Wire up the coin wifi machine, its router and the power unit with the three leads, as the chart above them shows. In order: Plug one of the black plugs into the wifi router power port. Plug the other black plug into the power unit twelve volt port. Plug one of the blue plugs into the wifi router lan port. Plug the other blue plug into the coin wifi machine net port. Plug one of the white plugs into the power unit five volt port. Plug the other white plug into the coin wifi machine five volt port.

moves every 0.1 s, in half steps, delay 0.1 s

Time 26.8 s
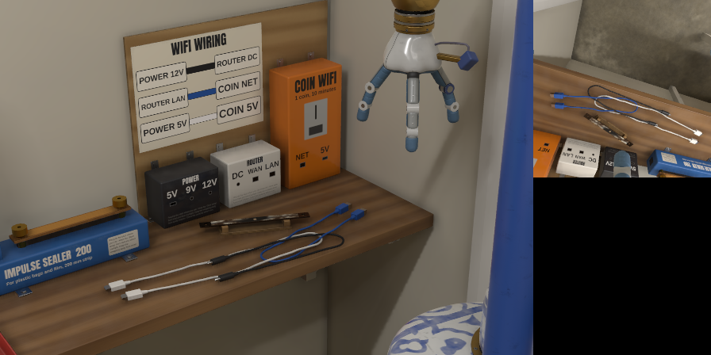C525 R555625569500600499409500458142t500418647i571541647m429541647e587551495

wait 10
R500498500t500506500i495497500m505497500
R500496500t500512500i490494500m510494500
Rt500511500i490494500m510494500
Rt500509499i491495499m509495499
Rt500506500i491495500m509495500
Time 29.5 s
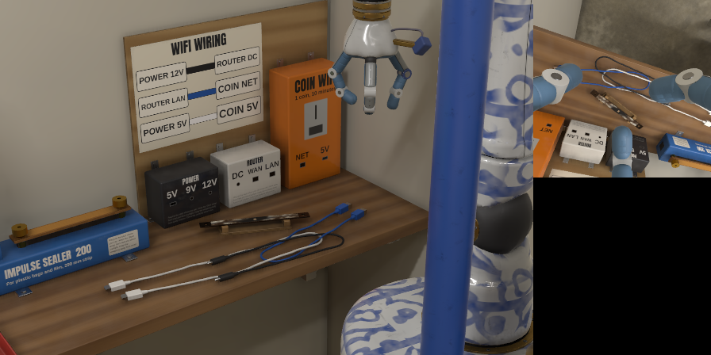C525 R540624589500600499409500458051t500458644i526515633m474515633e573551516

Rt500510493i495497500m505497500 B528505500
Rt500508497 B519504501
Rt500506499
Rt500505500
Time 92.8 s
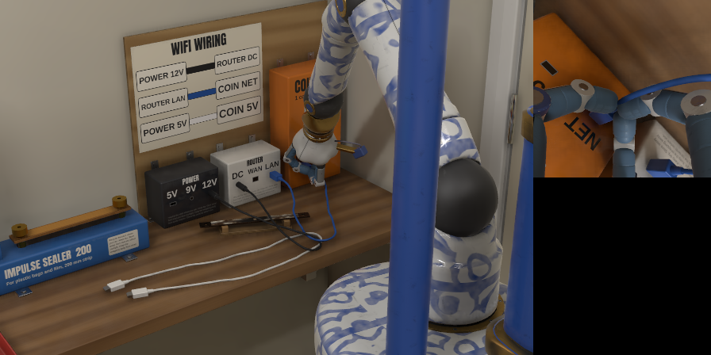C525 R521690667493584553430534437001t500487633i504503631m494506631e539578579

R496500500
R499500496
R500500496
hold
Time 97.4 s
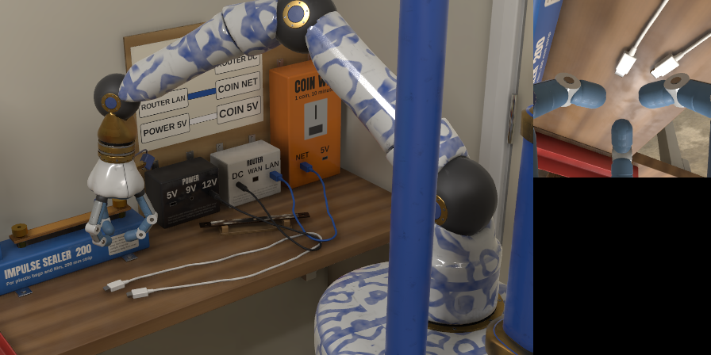C525 R434679575491599495556501417029t500477633i520511633m481511633e514584567

R499504498500498500500
hold
hold
hold
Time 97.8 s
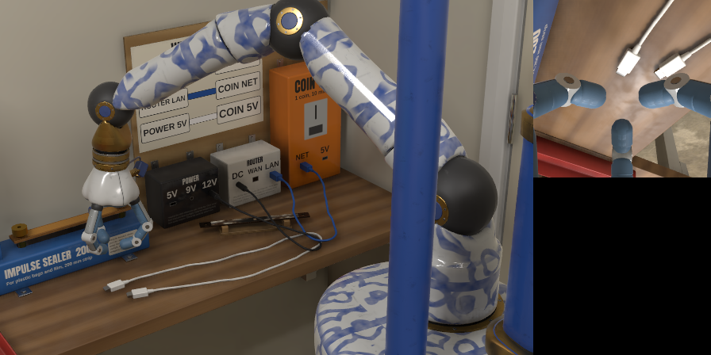C525 R433681574492599494558500418029t500477633i520511633m481511633e512585567

hold
hold
R500498500
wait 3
R507512502
R513526501
R522544502
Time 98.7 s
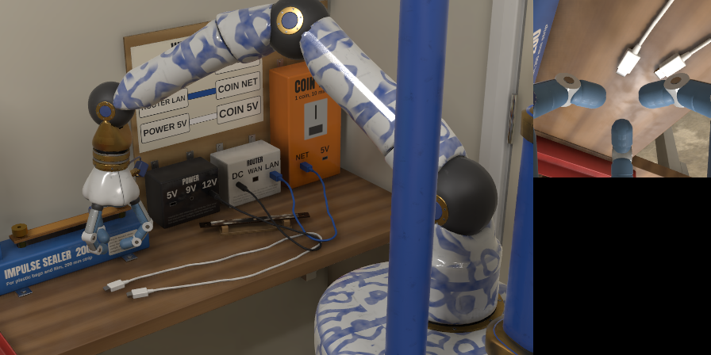C525 R434682574492599494558500418029t500477633i520511633m481511633e513585567

R525554503498498501500
R521558505
R514554503
R506542500
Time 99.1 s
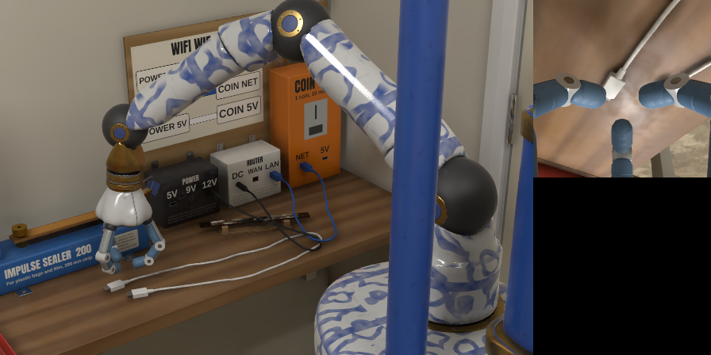C525 R438692574491599493559500419029t500477633i520511633m481511633e513588570

R502526499
R500512500
hold
hold
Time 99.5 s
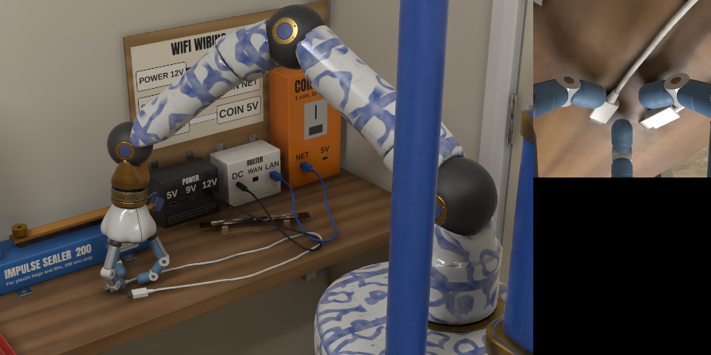C525 R439698574491599493558500419029t500477633i520511633m481511633e512590571

hold
R500502500
R500506500502498499500
R500510500
R500510500
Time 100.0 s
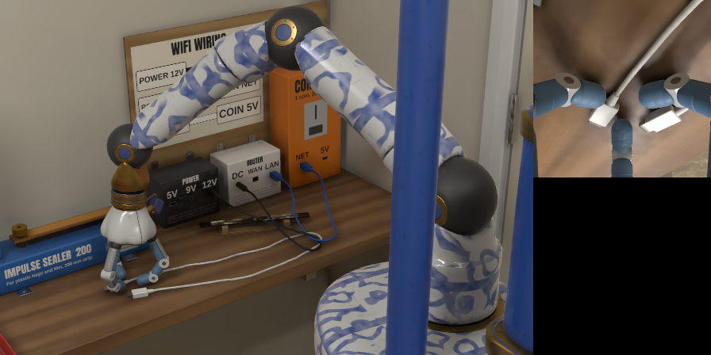C525 R439699574492599494559500419029t500477633i520511633m481511633e511591571

R501510502
R500500500
R500498500
Ri501500502
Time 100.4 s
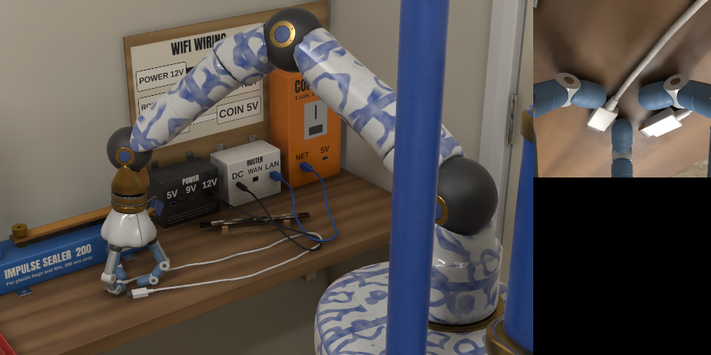C525 R439700574492600494559500419029t500477633i520511632m481511633e511591571

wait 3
R501502502t500502500i499499501m502499500
R500502504t500505500i496498501m505497500
R500502504t500505500i496497500
R499504503499500503500t500505500i496497500m505497500
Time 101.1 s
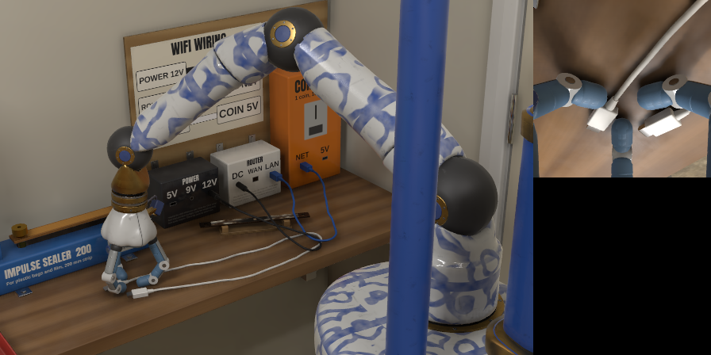C525 R439700575492600494559500419025t500479633i518511632m482510633e511591571

Rt500504500i496497501m505497500
Rt500504500i497498501m505497500
R500504500t500499500i497498501m500500499
Ri496498500
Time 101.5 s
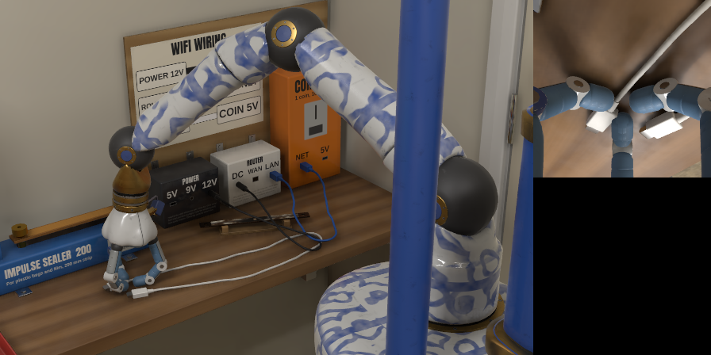C525 R439700575491599494559500419014t500484633i512507632m487508634e511591571

Ri496498501
Rt500499500i497498501
Ri497498501
Ri497498501
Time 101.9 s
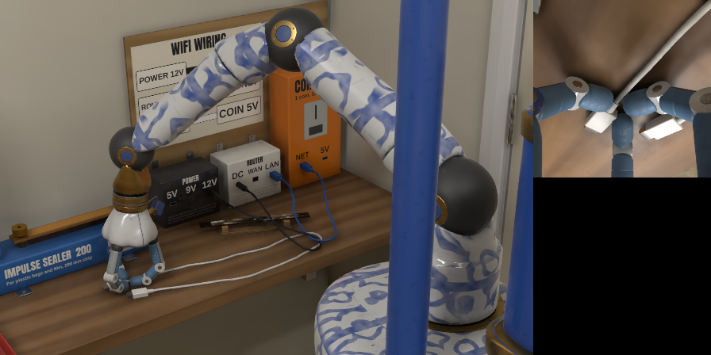C525 R439701575491599494559500419012t500483632i508505632m486508632e511591571

Ri497498501
Rt500503499i499499499m503498498
Rt500507497i495497495m508495495
Rt500510494i490494490m513492491
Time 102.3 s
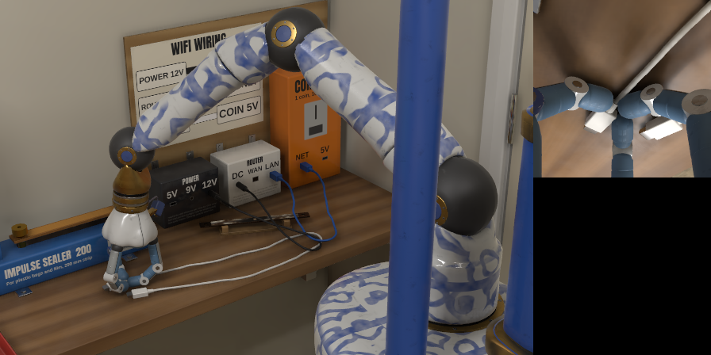C525 R439701575491599494559500419009t500483632i504503632m486508632e511591571

Rt500510494m512492491
Rt500507496i493495494m507495495
R500496500t500504499i497497498m503497498
R500478500500502500500t500502500i499498500m501498500
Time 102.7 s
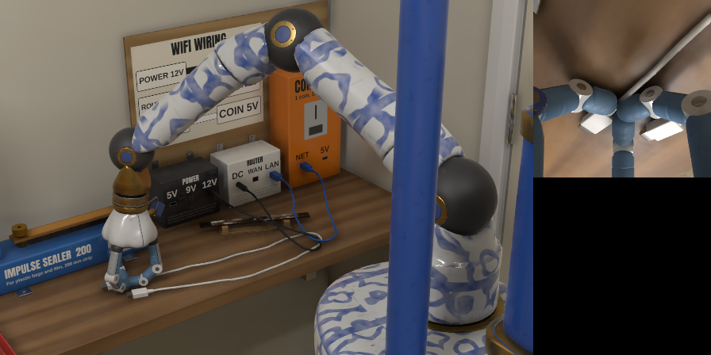C525 R439701575491599494559500419003t500487631i503503630m491506630e511592571

R502456499500504500500
R508434505501518502500t500503499i498497499m502497499
R513420512504534505500t500504498i497497498m504497498
R524410525505552507500t500505498i496496497m504496497
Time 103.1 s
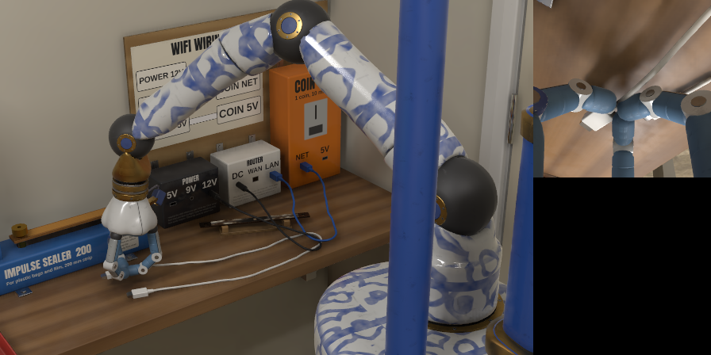C525 R439693575490599495555501416004t500486632i503503631m490506631e514586570

R536410533505560509500t500506497i495496496m505496496
R545418545507564508500m506496496
R551434549507566506500t500507496i494495495m507495495
R556460558508566505500i493494494
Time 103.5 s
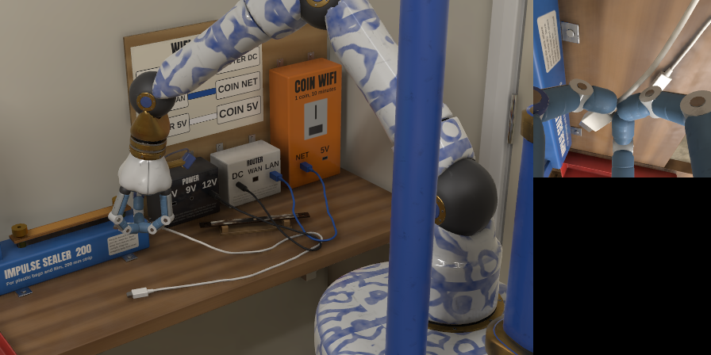C525 R446675582484599505517508402003t500487632i503503631m491506631e524572562

R563488566508566505500t500508495i492494493m508494494
R556520569510564503500m509494493
R547546568511564500500t500507496i493494494m507495495
R533568565511564500500t500505498i496496497m504497497
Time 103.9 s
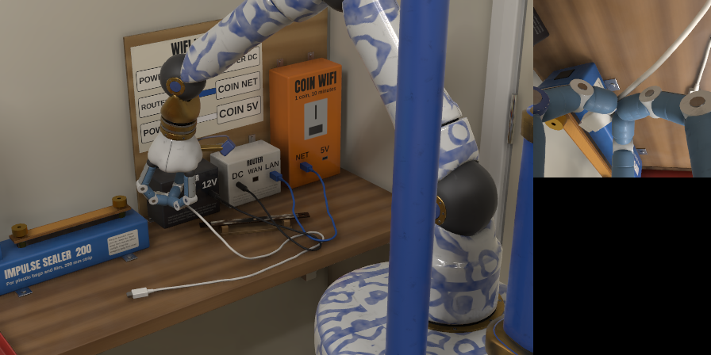C525 R458672595486597518470513406002t500487632i502503631m491506631e530566556

R523578562511564500500t500504498i497497498m503497498
R508574561510552498500
R493562556508536499500
R485544544506520500500t500505497i496496496m504496496
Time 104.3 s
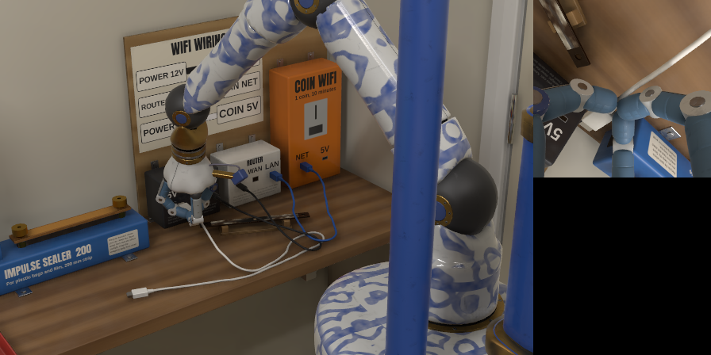C525 R464686609496596529433519428003t500487633i503503632m491506632e519573558

R483526530t500506497i495495496m505496496
R488510513i494495495m506496495
R495504504500500500500t500507496m507495495
R500500500i493494494
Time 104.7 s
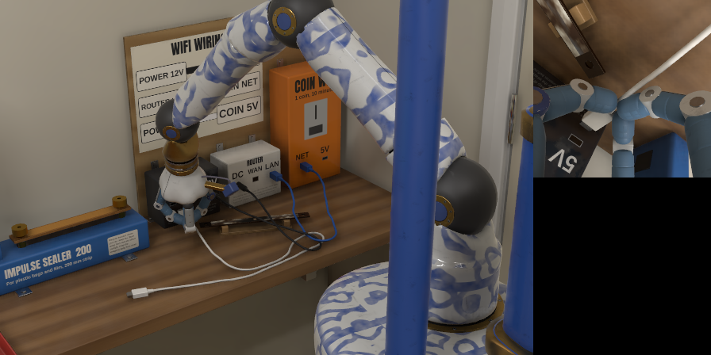C525 R461692616500595531427521435003t500487633i502503632m491506632e513580561

Rt500508495i492494493m508494494
R500498500500498500500
R498494505496494500500
R494488513491490499500
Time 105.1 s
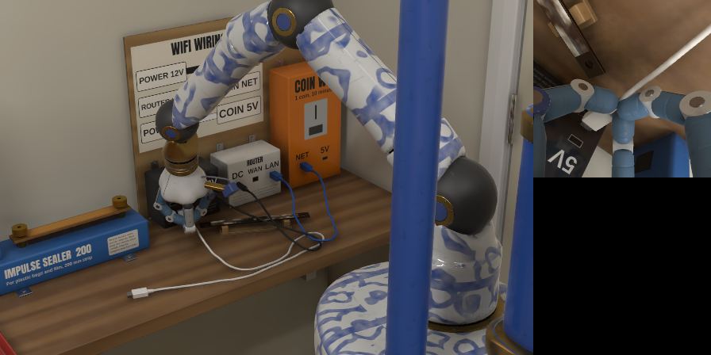C525 R461692616500595531427521435002t500487633i502503632m491506632e513580561

R494484517489488500500
R494484517489486500500
R494492513492490501500
R493500509
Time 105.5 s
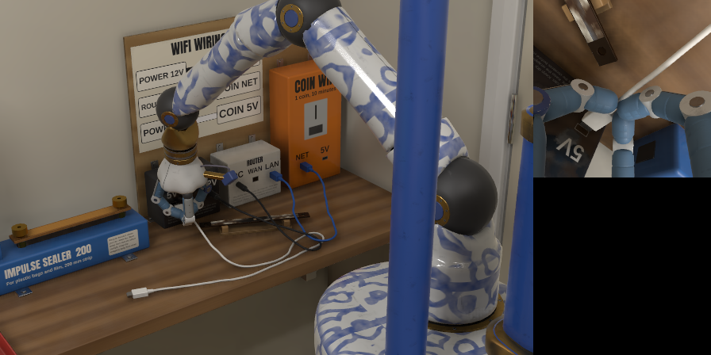C525 R460690618498597525433517428002t500487633i502503632m491506632e517581567

R492504507
R491506505
R493506505
R492504507t500508495i492493493
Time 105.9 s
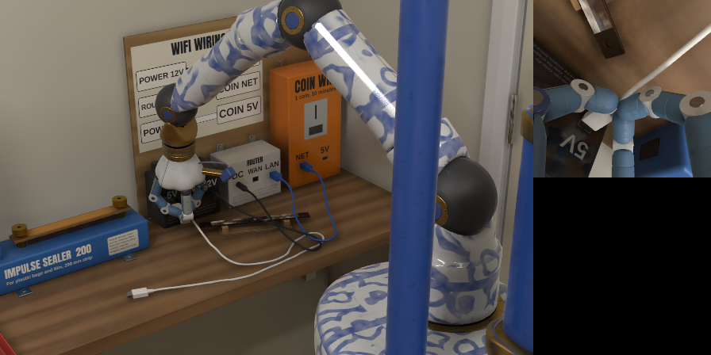C525 R459690620497597523434515427002t500487633i502503632m491506632e517583569

R496502506t500505497i495495496m505496496
Rt500504498i497496498m503497498
R497500503i496496497
hold
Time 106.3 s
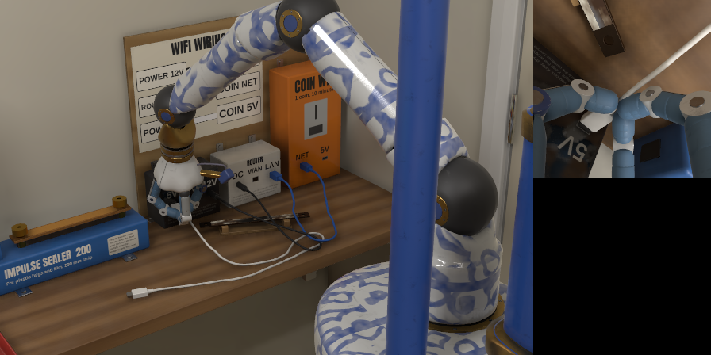C525 R458691620497597523434515427002t500487633i503503632m491506632e516584569

R497498503503500501500
R498498505509500507500
R498496505517500511500
R497494508520500514500
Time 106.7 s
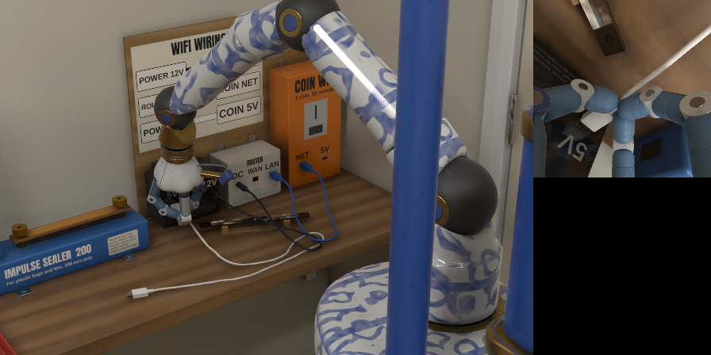C525 R458691620495597525433516427003t500487633i503503632m491506632e516583568

R495494508521500516500t500505497m504496496
R495494508523500517500i495495496m505496496
R495494508521500516500t500506496i494495495
R493496509512500510500t500507495i493495495m506495495
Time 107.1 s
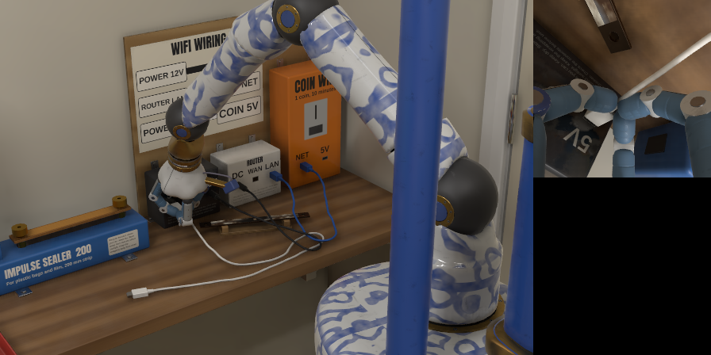C525 R458690622486591539431520430003t500487634i503503632m492507632e514578560

R492496512t500508495m507495495
R490496514i492494494m507494494
R487498518t500509494m508494494
R484498521503498501500i490493493
